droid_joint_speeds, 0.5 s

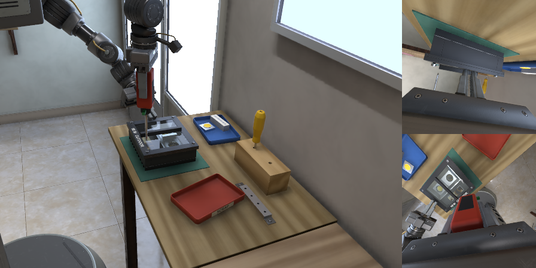R joints 96 44 -122 142 -69 -19 53, 327 -289 254, 1 1 -100, -77 -64 -1, 42. L joints 49 3 -100 54 -15 24 40, 455 -149 75, -9 -89 -45, 99 -10 0, 7. Torso joints 909. Base. Camera -219 -1026 658, 63 59 -50, 71 -70 6

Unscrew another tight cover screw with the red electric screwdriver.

[0.00, 0.08, -0.01, 0.02, -0.01, -0.01, -0.06, 0.71, 0.00, 0.00, 0.00, 0.01, 0.00, -0.01, 0.00, 0.92, -0.001, 0.000, 0.000, 0.000]
